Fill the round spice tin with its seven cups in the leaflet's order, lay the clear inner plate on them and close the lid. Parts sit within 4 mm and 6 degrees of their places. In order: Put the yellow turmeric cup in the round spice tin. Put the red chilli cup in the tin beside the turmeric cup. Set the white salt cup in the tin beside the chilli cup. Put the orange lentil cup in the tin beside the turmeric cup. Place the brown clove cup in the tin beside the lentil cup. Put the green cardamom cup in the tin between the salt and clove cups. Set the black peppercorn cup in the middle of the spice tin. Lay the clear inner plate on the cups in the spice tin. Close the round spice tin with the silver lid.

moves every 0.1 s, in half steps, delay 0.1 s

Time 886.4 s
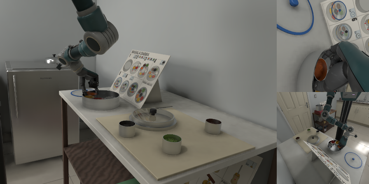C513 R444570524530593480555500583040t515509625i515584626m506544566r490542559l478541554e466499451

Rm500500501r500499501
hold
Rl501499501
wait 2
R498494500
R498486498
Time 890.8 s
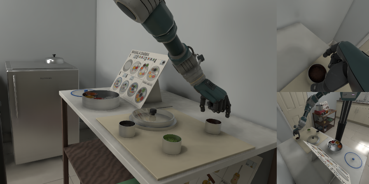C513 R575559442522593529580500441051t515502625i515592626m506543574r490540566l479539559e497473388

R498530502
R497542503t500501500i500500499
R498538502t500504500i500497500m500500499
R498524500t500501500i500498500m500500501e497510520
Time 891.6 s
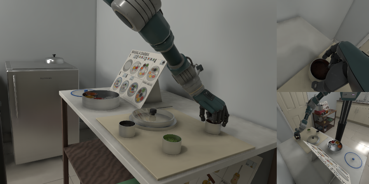C513 R576569443522593529580500441040t515508625i515584625m506543575r490540566l479539559e496478394

Rt500503500i500495500
Rt500503500i500495500
Rt500501500i500499500m500500499
Rt500505500i500495500m500500498r500500499l500500499
Rt501510499i501490499m500500497r500500497l501500497
Rt501511499i501489499m500500497
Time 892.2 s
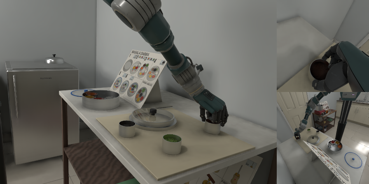C513 R576569443522593529580500441036t515511625i515579626m506543573r490540565l478539559e496478394

Rt501512499i501487498m500500497r500500497l501501497
R496496501t500512499m500500497r500500497
Rm500500497l500500498
Rm500500497r500500497l500500498
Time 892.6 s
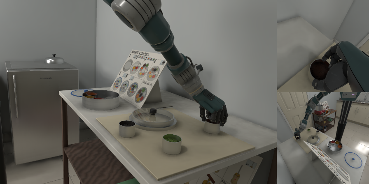C513 R576569443522593529580500441034t515512625i515578625m506544569r491540561l479540555e496478394

hold
Rm500500497r500501497l500501498
R498494500
R496486499m500500497r499501498l500501498
R493464503
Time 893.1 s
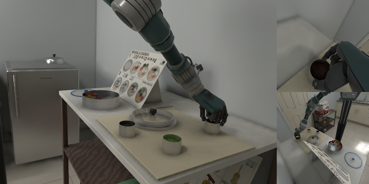C513 R576568443522593529580500441034t515512625i515578625m506544565r491541558l479540552e496478394

R484446509
R461438526502496500500m500501499r500502499l500501499
R437440543502494500500
R420456554500492500500e504486484
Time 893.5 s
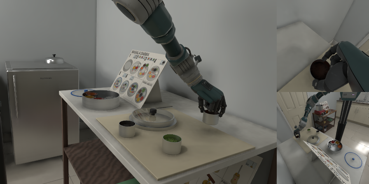C513 R572559446522593530581500441034t515512625i515578625m506544563r490542556l478541551e497473388

R412474562500492500500e502498500
R411488566500490500500
R409496565500490500500
R408500563500492500500
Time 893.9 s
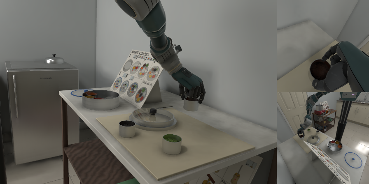C513 R555552459520593531585499447035t515512625i515578625m506545563r490543556l478542551e497473386

R410498563500492500500
R410498563500490502500e491528529
R410498563500490500500e492528535
R410498563500490500500e487532538
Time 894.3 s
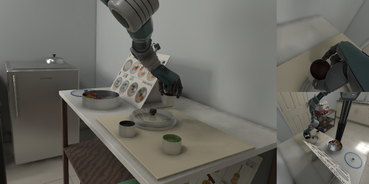C513 R535552472518593532588500452035t515512625i515578625m506545563r490543556l478542551e494479392

R408500563500492500500e482534541
R410500563502492500500e481536545
R410498563502490500500e479536548
R410498563500490500500e476534552
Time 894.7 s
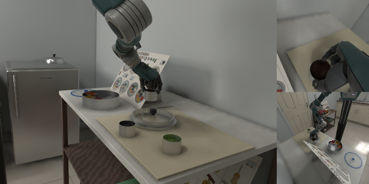C513 R516552487516593534591500458035t515512625i515578625m506545563r490543556l478542551e491487401

R410498563500492500500e473532557
R410498563500492500500e470532561
R410498563500490500500e468530560
R410498563500490500500e465528564
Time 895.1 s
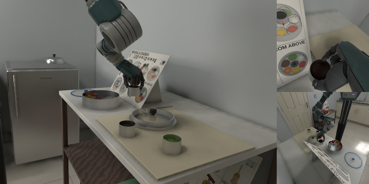C513 R497552501513593535593500464035t515512625i515578625m506545563r490543556l478542551e485495414

R410498561500492500500e461524565
R410500561500492500500e456522566
R410500563500490500500e454518565
R412500562500490500500e452514565
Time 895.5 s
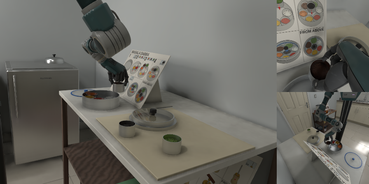C513 R478552515511593535596500470035t515512625i515578625m506545563r490543556l478542551e476500428

R417502557502492500500e453510561
R434508544502494500500
R454512529500496500500
R476510513
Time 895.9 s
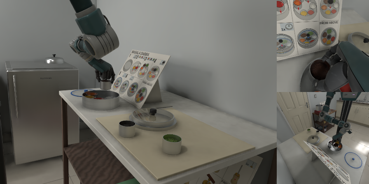C513 R461553527509593536597500476035t515512625i515578625m506545563r490543556l478542551e467503441

hold
R498500500
hold
hold
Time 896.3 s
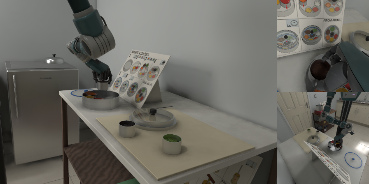C513 R458555529509593536597500477035t515512625i515578625m506545563r490543556l478542551e464503443

hold
hold
R498500500
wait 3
R502510500
R504522501
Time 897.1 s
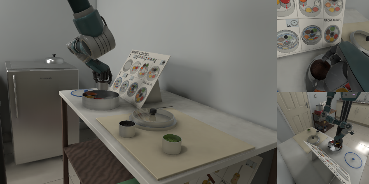C513 R459555529508593536597500477035t515512625i515578625m506545563r490543556l478542551e464503443

R499530504
R495532505
R493534505
R495536503e492502508
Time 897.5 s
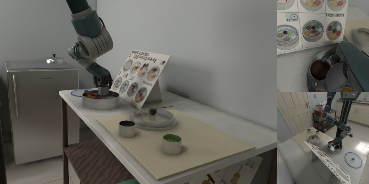C513 R459562530508593536597500477035t515512625i515578625m506545563r490543556l478542551e462504443

R497534503e494500509
R498530502t499510499i501491499
R496518499t500503500i501497500
R496508499t500499500i500501500
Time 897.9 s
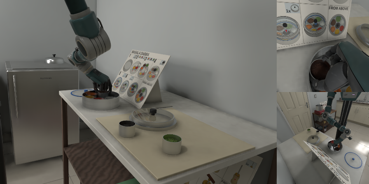C513 R459569530508593536597500477035t514511624i515578625m506545563r490543556l478542551e460504445

R498502500t501499500i500501500
Rt501498500i500502500
Rt501498500i500502500
Rt500497500i500502500
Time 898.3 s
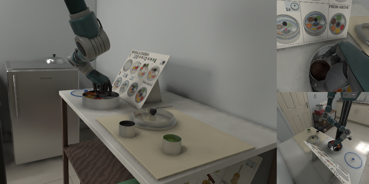C513 R459570530508593536597500477039t515509625i515581625m506545563r490543556l478542551e459505445

Rt500499500i500503500m500499503r500499502l500499501
R498496500t500501500m500500506r500497503l501497503
R498488500i500502500m500500506r500498506l500499504
R498468500m500500506r500499504l500499503
R501450496500498500500t500498500i500504500m500499505r500500503l501499505
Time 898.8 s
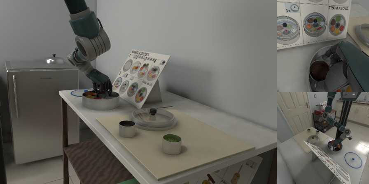C513 R459568530508593536597500477040t515509625i515584625m506544569r490540561l478540554e460505445

R514444473497492497500t500493500i500508500r500500502e543490475
R530448447491484496500m500500502r500500502l501500504e562486455
R542466425487480495500r500500502l500500502e569482434
R546484414487478495500r500500502e569478423
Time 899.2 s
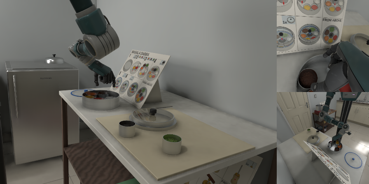C513 R463556523507594533599497485050t515503625i515591625m506543573r490540564l479539559e468503439

R549496411485476493500m500500501r500500502e566472417
R549498411485474493500e562466418
R549500413485474494500e558458417
R549500413485476494500e554454418
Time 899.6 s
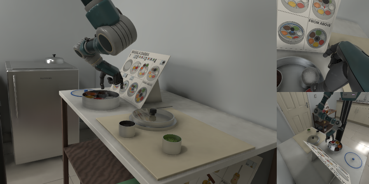C513 R474555503507597524600492504051t515502625i515592625m506543574r490540566l479539560e482497421

R549500413485476494500e547448419
R549498413487476493500e543442418
R549498413487476493500e537436418
R547500412485476494500e530434421
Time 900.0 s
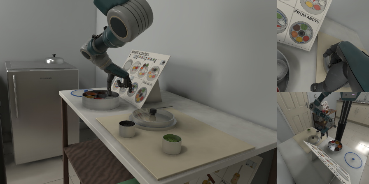C513 R485555483508599515597489523051t515502625i515592625m506543574r490540566l479539560e493486403

R547500412485474494500e524432423
R547500412487474495500e519428424
R549498413487476495500e512426429
R547498412485476494500e505428433
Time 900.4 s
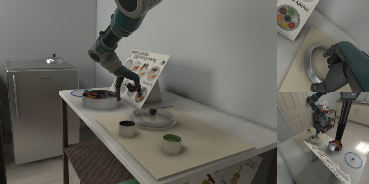C513 R496556463510599506590488542051t515502625i515592625m506543574r490540566l479539560e498471387

R547500410485476493500e500430438
R547500410487476493500e497430442
R549498413487476495500
R547498412487476495500
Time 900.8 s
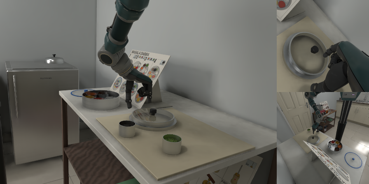C513 R507556444515599497580490559051t515502625i515592625m506543574r490540566l479539560e498456373

R547500412485476493500
R547500410485476493500
R547500410487474495500
R547500412487474495500
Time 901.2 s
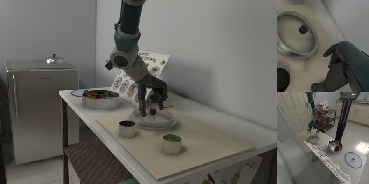C513 R518556424521597490567493574051t515502625i515592625m506543574r490540566l479539560e495444364

R544504416487476495500
R541508421487478493500
R532514440491484496500
R519518463494490499500
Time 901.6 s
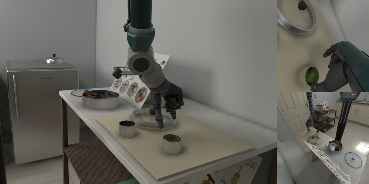C513 R527557406527595485553499585051t515502625i515592625m506543574r490540566l479539560e493436360

R508512483497496497500
hold
hold
R497498503500500500500
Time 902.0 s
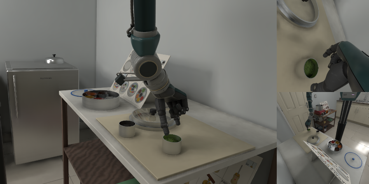C513 R530559402528594483550500586051t515502625i515592625m506543574r490540566l479539560e493437360

hold
R498502502t500502500i500497500
R499520504i500498500
R501538506t500506500i500493500m500500498r500500499l500501499
R501540506t499500500i500499500m499500500r500500501l500501500
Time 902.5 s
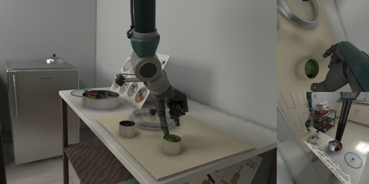C513 R530561402528595484550500586049t515503625i515590625m506543574r490540566l479539560e493439361

R500532502t500504500i500495500m500500499r500500499
R498520502t500501500i500498500m500500501r500500501l500500501
Rt500504500i500495500
Rt500504500i500495500
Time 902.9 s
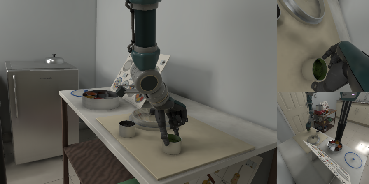C513 R530569403528595484550500586042t515507625i515585625m506543574r490540565l479540560e494445363

Ri500495500
Rt500503500i500495500
Rt500499500i500499500
Rt500504500i500496500m500500499r500500499l501500499
Rt501509499i501492499m500500497r500500497l500500497
Rt501512499i501489499l501500497
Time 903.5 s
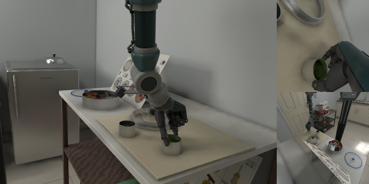C513 R530569403528595483550500586037t515509625i515580626m506543574r490540566l479539560e494446364

R498494502m500500497r500500497
R498486502t500513499i501487498m500500497r500500497l501501498
R495466505500498500500m500500497r500500497l500500498
R491446514500496500500m500500497r500500497l500500498
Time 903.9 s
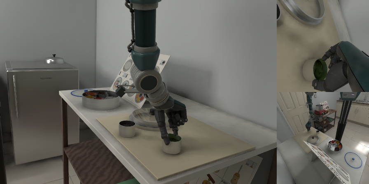C513 R530568403528595483551500586035t515511624i515579625m506544570r490540562l479540556e494445363

R477436540500490500500m500500497r500500497l500500498
R464436566500484500500
R456452584500480500500m500500497r500501498l500501498
R450472593500476500500
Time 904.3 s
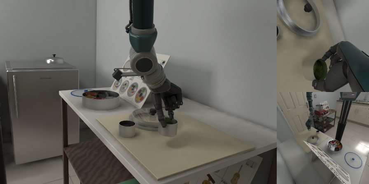C513 R526555411529594485544500590035t515511624i515578625m506544566r491540559l479540554e493436360

R449486599500474500500
R449494599500474500500m500501498r499501499l500501498
R449498599502474500500e518536529
R447498597502474500500e521536535
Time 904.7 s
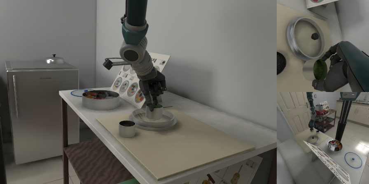C513 R516552432532594491527501596035t515511624i515578625m506544564r490541557l479541552e495440362

R447498597500474500500r500501499
R445500596500476500500
R445498596502476500500
R447498597500474500500
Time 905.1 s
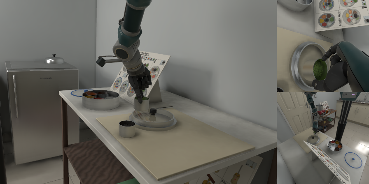C513 R505552453533595497508500600036t515511624i515578625m506545563r490542556l478542551e499449371

R447498597500474500500
R449498597500476500500e524532575
R448498595500476500500e522526581
R448498595502474500500e520522585
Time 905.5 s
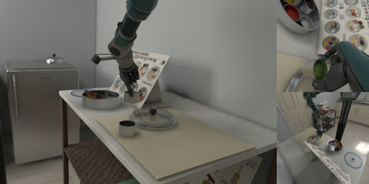C513 R494552474532595503490500599036t515511624i515578625m506545563r490542556l478542551e504458386

R448500595502474500500e514522589
R449498597500474500500
R449498597500476500500
R448498595500476500500
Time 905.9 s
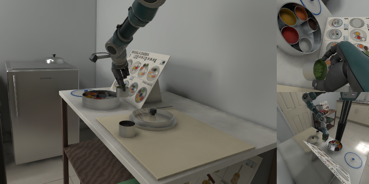C513 R484552496531595510471500596036t515511624i515578625m506545563r490542556l478542551e508463406

R448500593500476500500
R453504588502476500500
R464508568502482500500
R473510545500488500500e491496559
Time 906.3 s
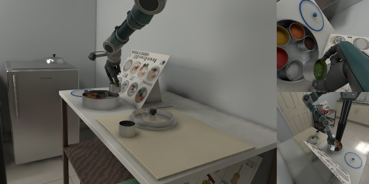C513 R473552517529595515454500589036t515511624i515578625m506545563r490542556l478542551e507464428

R484506523
hold
hold
hold
